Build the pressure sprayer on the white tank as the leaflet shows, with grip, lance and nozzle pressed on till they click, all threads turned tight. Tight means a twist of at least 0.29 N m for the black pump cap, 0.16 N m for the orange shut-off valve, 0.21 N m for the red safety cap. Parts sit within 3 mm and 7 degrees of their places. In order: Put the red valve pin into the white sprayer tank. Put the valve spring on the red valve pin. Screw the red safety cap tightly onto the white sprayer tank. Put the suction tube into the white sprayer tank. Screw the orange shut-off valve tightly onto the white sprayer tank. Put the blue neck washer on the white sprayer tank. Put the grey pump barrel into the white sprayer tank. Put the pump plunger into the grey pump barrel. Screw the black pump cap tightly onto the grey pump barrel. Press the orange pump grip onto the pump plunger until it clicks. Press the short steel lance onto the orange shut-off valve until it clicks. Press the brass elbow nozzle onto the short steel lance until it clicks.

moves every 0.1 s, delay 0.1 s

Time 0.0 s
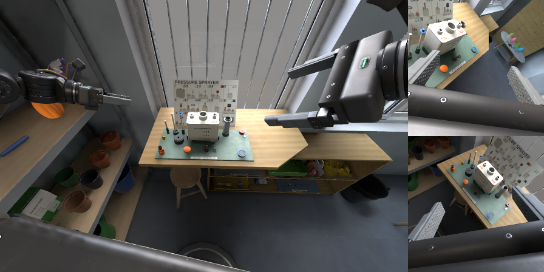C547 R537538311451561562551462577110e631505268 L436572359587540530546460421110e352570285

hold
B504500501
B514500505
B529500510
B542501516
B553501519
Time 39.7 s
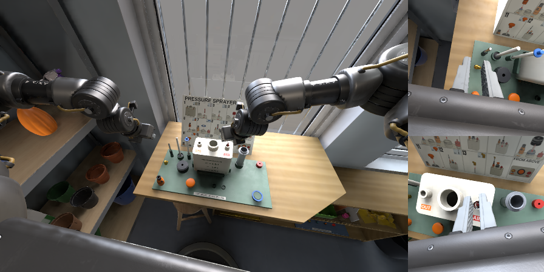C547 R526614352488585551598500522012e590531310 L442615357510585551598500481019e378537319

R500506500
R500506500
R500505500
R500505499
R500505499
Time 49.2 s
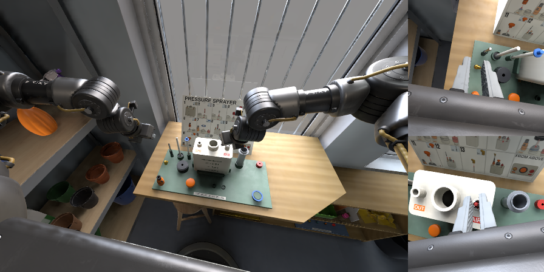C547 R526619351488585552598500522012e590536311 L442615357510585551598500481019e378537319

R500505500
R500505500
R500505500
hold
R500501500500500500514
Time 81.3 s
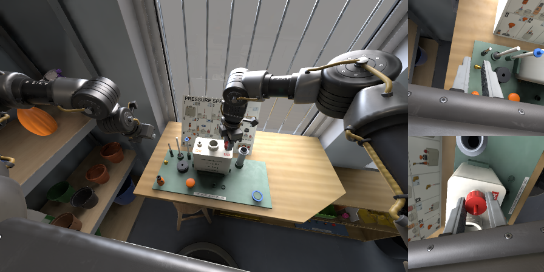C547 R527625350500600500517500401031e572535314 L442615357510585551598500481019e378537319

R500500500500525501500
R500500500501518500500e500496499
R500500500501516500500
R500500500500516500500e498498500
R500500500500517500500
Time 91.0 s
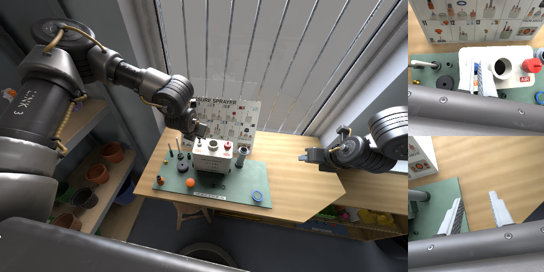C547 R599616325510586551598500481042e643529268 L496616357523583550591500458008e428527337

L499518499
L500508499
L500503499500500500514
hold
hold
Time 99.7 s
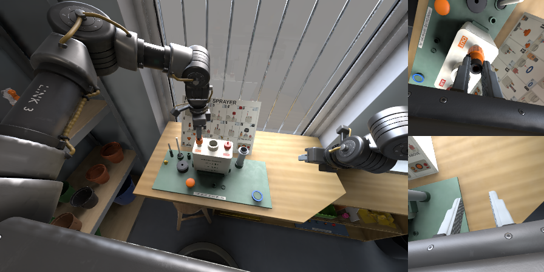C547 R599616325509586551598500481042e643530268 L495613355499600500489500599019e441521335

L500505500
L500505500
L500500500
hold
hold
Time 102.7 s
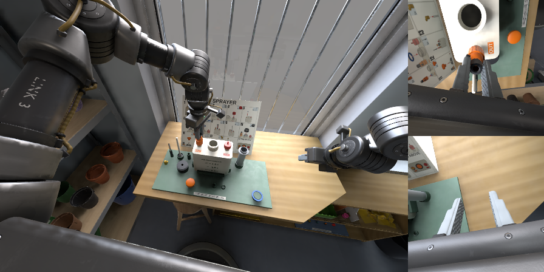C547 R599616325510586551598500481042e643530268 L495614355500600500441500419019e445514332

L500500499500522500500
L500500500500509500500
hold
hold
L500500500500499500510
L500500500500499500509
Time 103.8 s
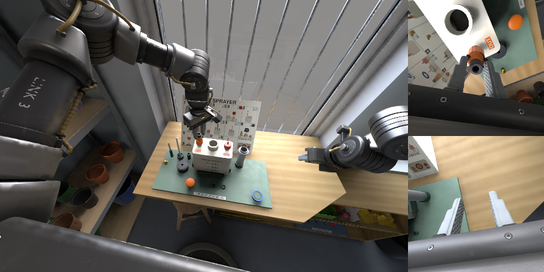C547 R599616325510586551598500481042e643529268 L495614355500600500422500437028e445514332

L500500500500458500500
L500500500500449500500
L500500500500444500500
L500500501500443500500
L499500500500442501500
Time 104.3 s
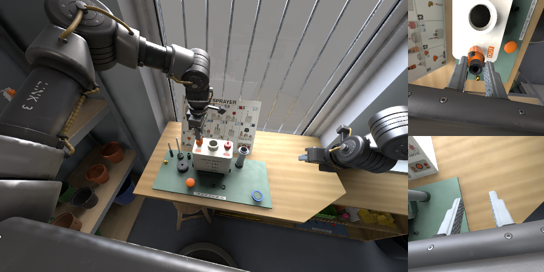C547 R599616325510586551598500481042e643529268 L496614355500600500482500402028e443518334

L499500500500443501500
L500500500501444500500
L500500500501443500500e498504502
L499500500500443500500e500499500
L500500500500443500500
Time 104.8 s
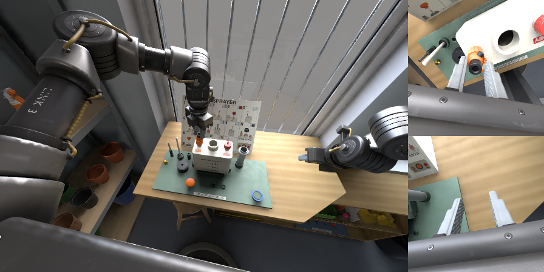C547 R599616325510586551598500481042e643529268 L495614355500600500574500433028e441524336

L500500500500443500500e500500500
L500500500500443500500
L499499500501443500500e501496499
L499500500500443500500
L500499499500444500500e501500500
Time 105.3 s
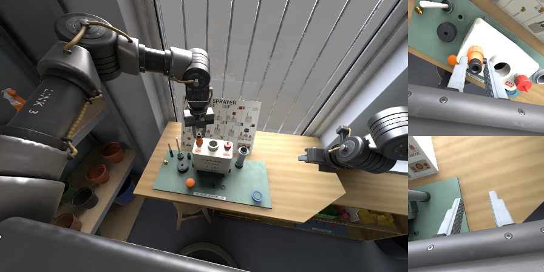C547 R599616325510586551598500481042e643530268 L495615355500600500596500526028e441525336

L500501499500443500500e501499499
L500500500500443501500
L500500500500444500500e501498499
L500500500500452500500
L499500499500463500500
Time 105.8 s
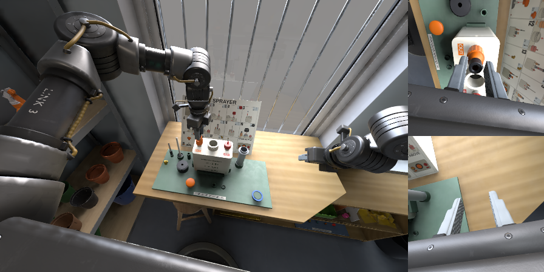C547 R599616325510586551598500481042e643529268 L495614355500600500530500595028e441524336

L500500499500478500500
hold
L500500500
L500500500500500500500
L500500500500500500473
hold
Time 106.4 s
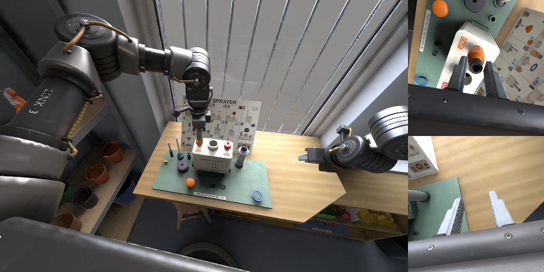C547 R599616325510586551598500481042e643529268 L495614355500600500496500600028e440525337

hold
hold
L499500500500507500500
L499500500500520500500e502493498
L500500500500536500500
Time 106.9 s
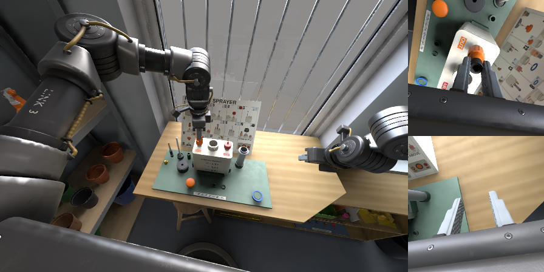C547 R599616325510586551598500481042e643529268 L495614355500600500499500600019e440525337

L500500500500548500500
L500500500500555500500
L500500500500557500500e506487495
L500500500499558500500
L500501500500559500500
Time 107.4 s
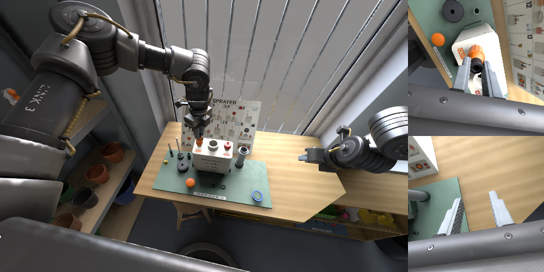C547 R599616326510586551598500481042e643530268 L495614355500600500572500570019e442520335

L500501500500558500500
L500501500500558500500e508487494
L500501501499559501500e507490495
L500501501500558501500e504496498
L500501501500558500500e501500500
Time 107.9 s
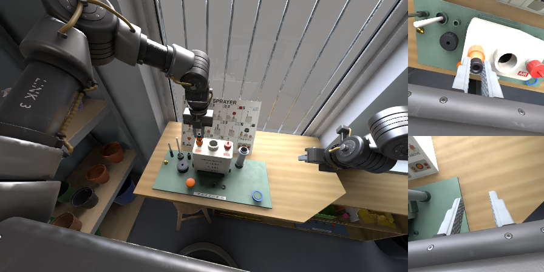C547 R599616326510586551598500481042e643530269 L495614355500600500597500474019e445514333

L500501500500557500500e500500500
L500500500500558500500e501501500
L500500500499559500500e500502501
L501501500499558500500e501502501
L501501500500558500500e501500500
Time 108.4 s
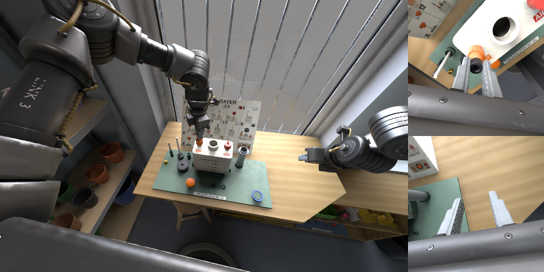C547 R599616325510586551598500481042e643529268 L495614355500600500528500404019e445514332

L501501500500559500500e501500500
L501501500499558500500e501501500
L500500500499554500500
L500500499500545500500
L500500499500530500500
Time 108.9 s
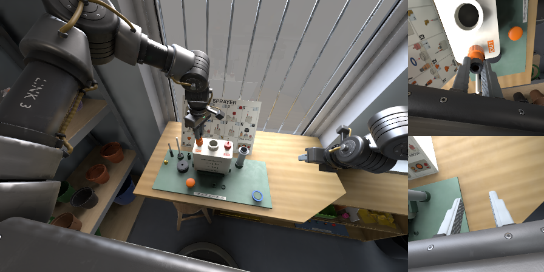C547 R599616325510586551598500481042e643529268 L495614355500600500435500424019e446514332

L500500499500515501500
hold
hold
L500500500500499500510
L500500500500499500509
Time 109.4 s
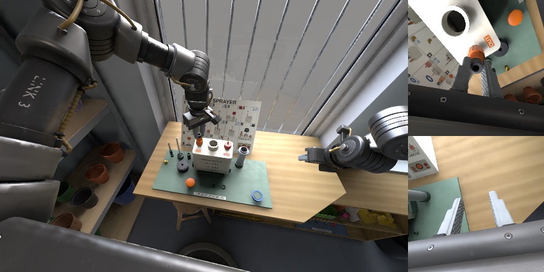C547 R599616325510586551598500481042e643529268 L495614355500600500416500445019e446512331

hold
hold
L500500500500498500500
L500500500500487500500
L500500500500473500500
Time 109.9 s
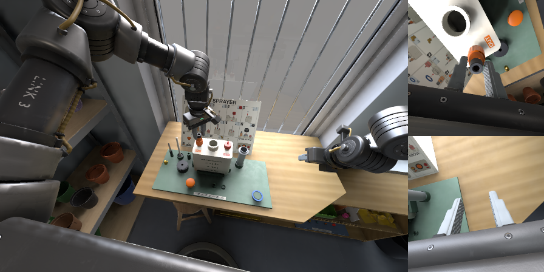C547 R599616325510586551598500481042e643529268 L495615355500600500417500444028e446512331

L500500500500458500500
L500500500500447500500
L499500500500442500500
L499500500500442500500
L500500500500443500500
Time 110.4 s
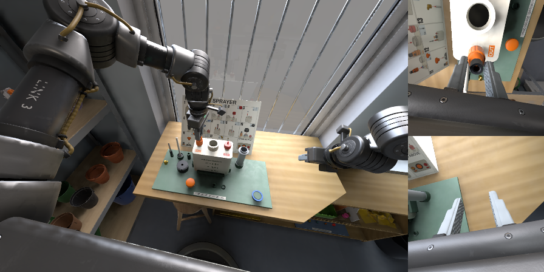C547 R599616325510586551598500481042e643529268 L495614355500600500477500403028e444517334

L500500500500442500500
L500500500500442500500e497509504
L500501500500442501500
L500500500501443501500
L500500499501443500500e498504501
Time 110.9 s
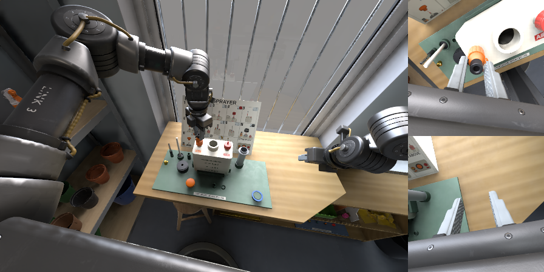C547 R599616326510586551598500481042e643530268 L495615355500600500571500429028e441523336

L500500499501442500500
L500500500500441500500e500501500
L500500500500442500500e501497499
L500499500500442500500
L500499499500442500500e500499500
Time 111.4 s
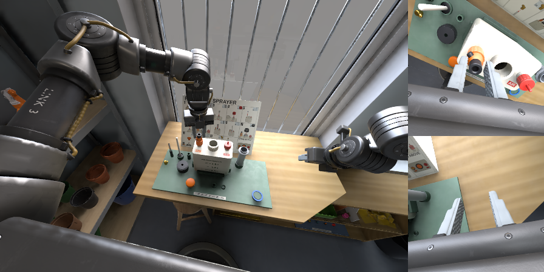C547 R599616325510586551598500481042e643529268 L495615355500600500598500522028e441524336

L499500500500441500500e500500500
L499500500500442500500e501498499
L500500500500444500500e500500500
L500500500500451500500
L500500500500461500500
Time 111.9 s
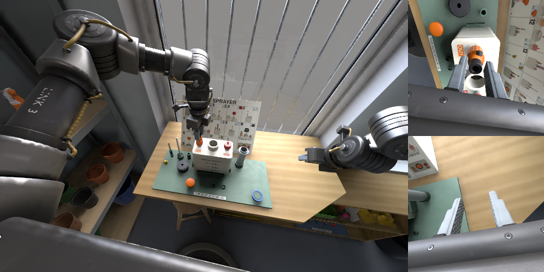C547 R599616325510586551598500481042e643529268 L495615355500600500533500594028e441524336

L500501500500478500500
L500500500500491500500
hold
hold
L500500499500501500472
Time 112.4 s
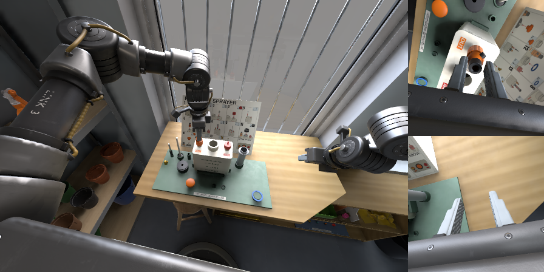C547 R599616325510586551598500481042e643530268 L495615355500600500497500600028e440526337

hold
hold
hold
hold
hold
L500499500500502500500
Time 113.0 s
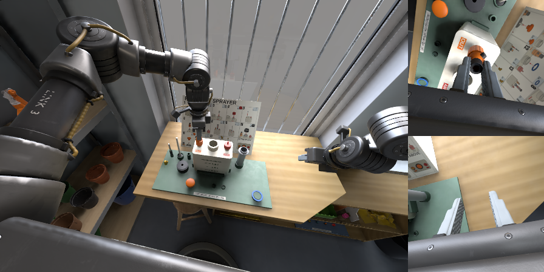C547 R599616326510586551598500481042e643530268 L495615355500600500497500600019e440526337

L500500500500513500500
L500500500500528500500
L500500500500543500500e504489496
L500500500500553500500
L500500500500557500500
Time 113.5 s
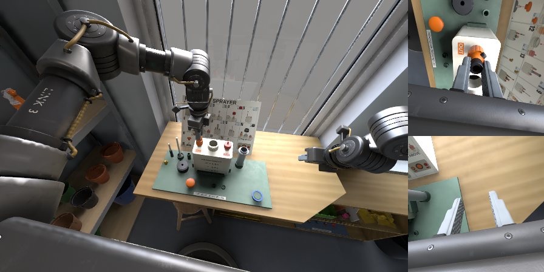C547 R599616326510586551598500481042e643529268 L495615355500600500541500591019e441524336

L500500500500558500500
L500500500500558500500e506487495
L500500500500559500500
L500500500500558500500
L500500500500558500500
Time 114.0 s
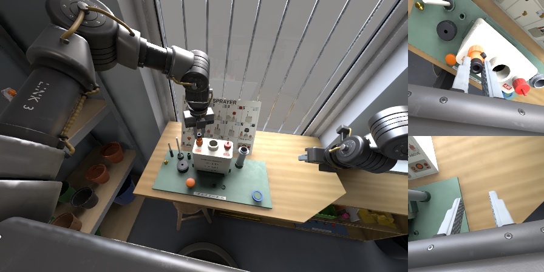C547 R599616326510586551598500481042e643529268 L495615355500600500599500514019e444518334

L500500500500559500500
L500500500500559500500e505494497
L500500500500558500500e502500500
L501500500499558500500e501501501
L500500500499558500500e500502501
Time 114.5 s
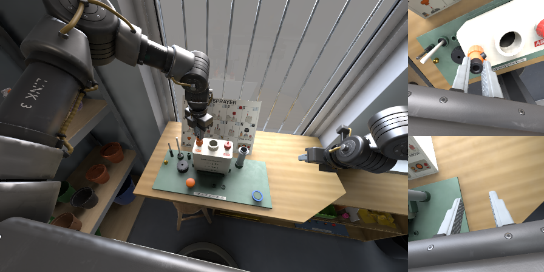C547 R599616326510586551598500481042e643529268 L495615355500600500563500422019e445515332

L500500500500558500500e501500500
L500501499500559500500e500501500
L501500500500559500500e502500500
L500500500499558500500e501500500
L500500500499557500500e501500500
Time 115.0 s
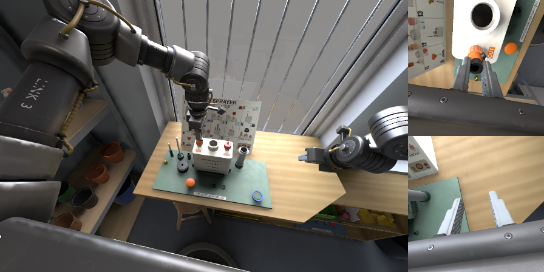C547 R599616325510586551598500481042e643530268 L495615355500600500467500406019e445515333

L500500499500550500500
L500500499500539500500
L500500499500523500500
hold
hold
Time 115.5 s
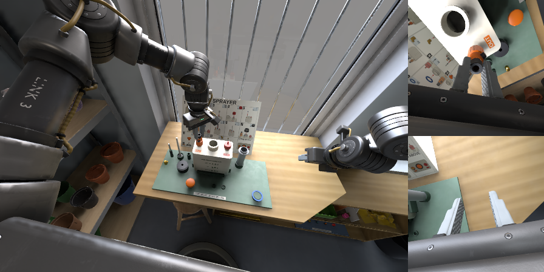C547 R599616325510586551598500481042e643530268 L495615355500600500415500447019e446513332

hold
L500500500500500501510
L500500500500500501509
L500500500500500500500
L500500500
L500500500500492500500
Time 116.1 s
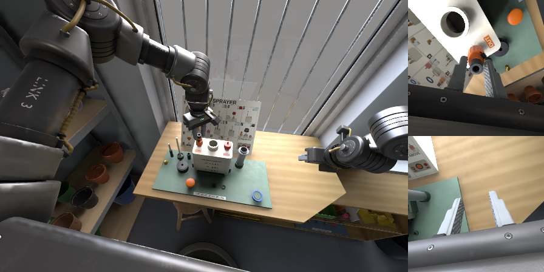C547 R599616326510586551598500481042e643530268 L495615355499600500415500447028e446513332

L500500500500479500500
L500500500500465500500
L500500500500453500500
L499500500500444500500
L499500500500442500500
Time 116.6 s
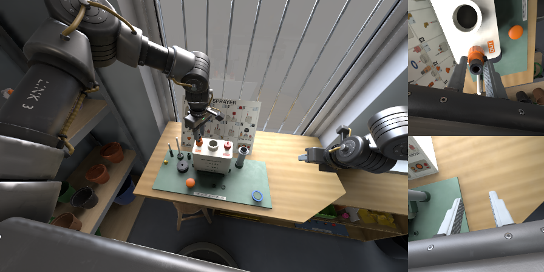C547 R599616325510586551598500481042e643530268 L495615355500600500446500416028e445516333

L500500500501441500500
L500500500501441500500
L500500500500441500500
L500500499500442500500e498509503
L500500500500442500500
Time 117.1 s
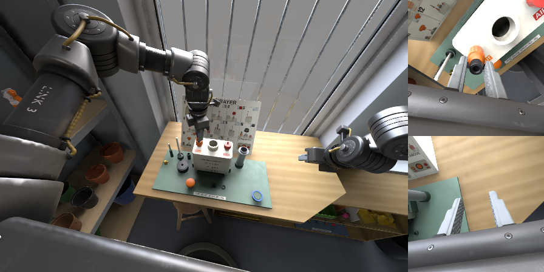C547 R599616325510586551598500481042e643530268 L495615355500600500544500410028e441523336

L500500500500442500500e499506502
L500500500500442500500e500500500
L500500500500441501500
L500500499500442501500e501500500
L500500499501441500500
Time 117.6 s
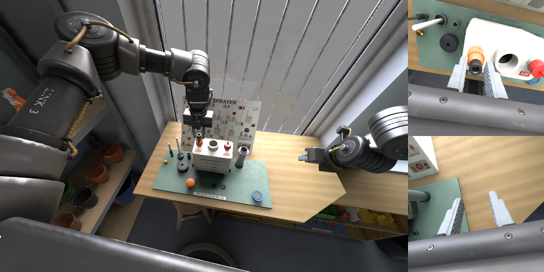C547 R599616325510586551598500481042e643529268 L495615355500600500600500491028e441525337

L500500500501442500500e500497499
L499500500500441500500e500497499
L499499500500442500500e501497499
L500499500500441500500e500500500
L500500500500447500500
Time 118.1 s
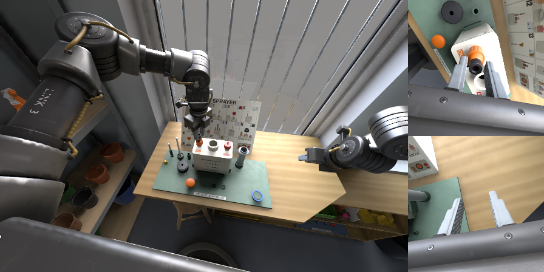C547 R599616325510586551598500481042e643529268 L495615355500600500559500581028e441525337

L500500500500455500500e501500500
L500500500500469500500e502494498
L500499500500485500500
hold
hold
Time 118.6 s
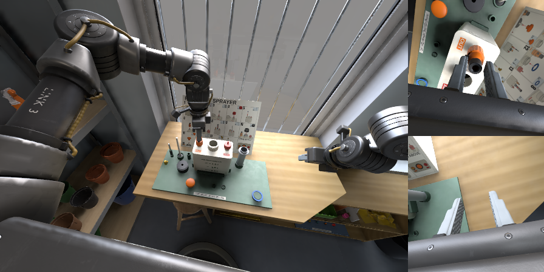C547 R599616325510586551598500481042e643529268 L495615355500600500497500600028e441524336

hold
L500501500500501500472
hold
L500500499
hold
L500499500500507500500
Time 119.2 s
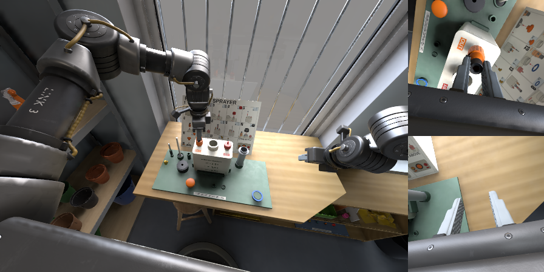C547 R599616325510586551598500481042e643529268 L495615355500600500497500600019e441524336

L500500500500520500500
L500500500500535500500
L500500499500548500500
L500500500500555500500e505488496
L500500500500558500500
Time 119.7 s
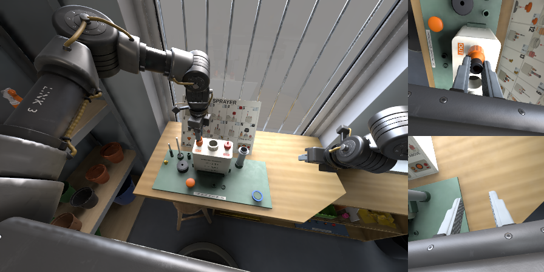C547 R599616326510586551598500481042e643529268 L495615355500600500540500592019e442522336

L500500500500559500500
L500500500500558500500e507488494
L500500500499559500500
L500500500500558500500e504494497
L500500500500558500500
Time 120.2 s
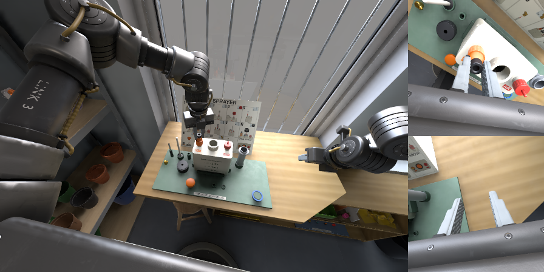C547 R599616325510586551598500481042e643529268 L495615355500600500599500514019e445516333

L500500500500558500500e501500500
L500500500500559500500
L500500500500558500500e500502501
L501500500500558501500
L500500500500558500500e500504502
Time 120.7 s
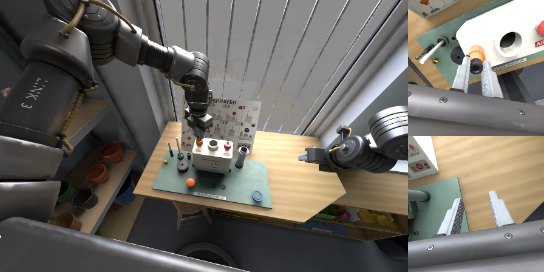C547 R599616325510586551598500481042e643529268 L495616355500600500563500422019e445515332

L500500500499558500500
L500501500499559500500e499503501
L500500500500558500500
L500500499500558500500e499502501
L501500499500553500500
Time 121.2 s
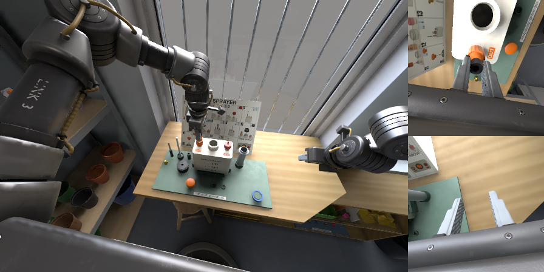C547 R599616325510586551598500481042e643529268 L495616355500600500467500406019e445515332

L500500500499545500500
L500500500499531500500
L501500499500515500500
L501500499
hold
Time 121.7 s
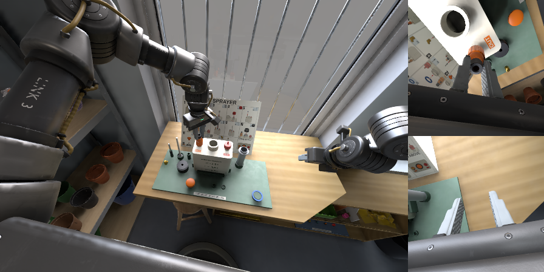C547 R599616325510586551598500481042e643529268 L495616355500600500416500446019e446514332

hold
L500500500500500500528
hold
hold
hold
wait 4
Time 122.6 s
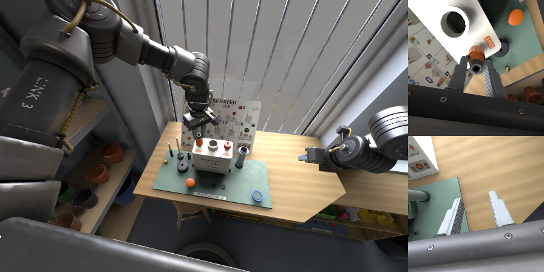C547 R599616325510586551598500481042e643529268 L495616355500600500416500446034e446514332

hold
hold
L500501499500493500500
L500501499500480500500
L500502500500464500500
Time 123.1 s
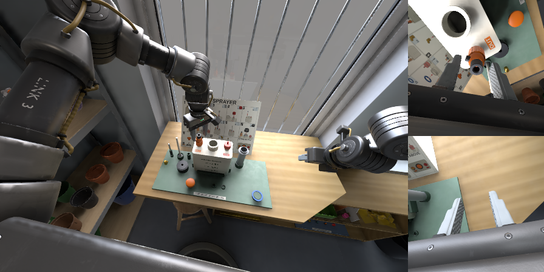C547 R599616325510586551598500481042e643529268 L495616355500600500420500441047e446514332

L500503501500452500500
L499504500500445500500
L499504500500442500500
L499504500501442500500
L500503500501442500500
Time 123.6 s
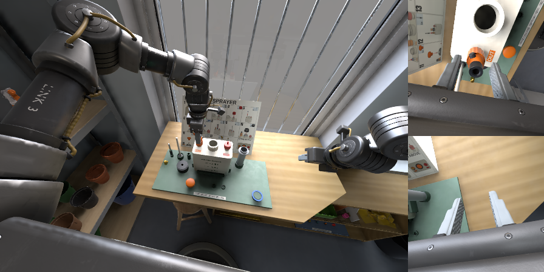C547 R599616325510586551598500481042e643529268 L495618355500600500495500400047e443520335

L500503499500442500500
L500504500500441500500
L500504500500442500500
L500504500500443500500e499510503
L500503500500442500500e501503501
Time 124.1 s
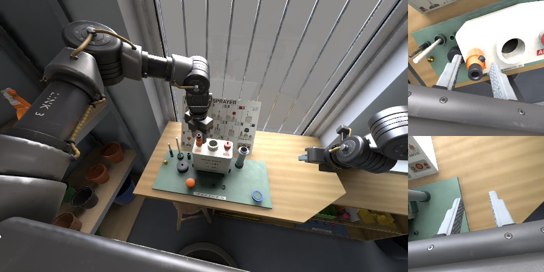C547 R599616325510586551598500481042e643529268 L495619355500600500583500444047e441528337

L500504500500442501500
L500504499501442501500e502501500
L500504499501442500500e501500500
L499503500500441500500e499504501
L499503500500442500500e500504501
